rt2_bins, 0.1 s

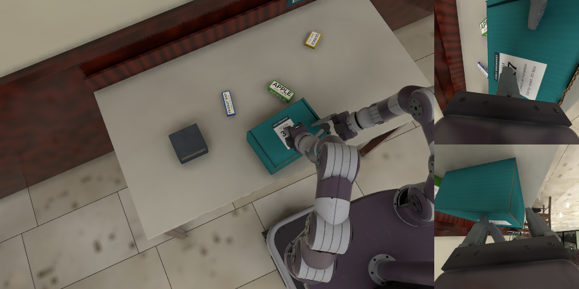R 412 -93 873, 22 70 -68, -96 4 -26, 79. L 480 5 884, 67 -1 -75, -75 1 -67, 0. Base. Camera 148 374 2119, 30 -8 -95, -42 -91 -6

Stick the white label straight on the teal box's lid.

0 128 128 128 128 128 128 43 122 128 128 128 128 128 254 128 128 128
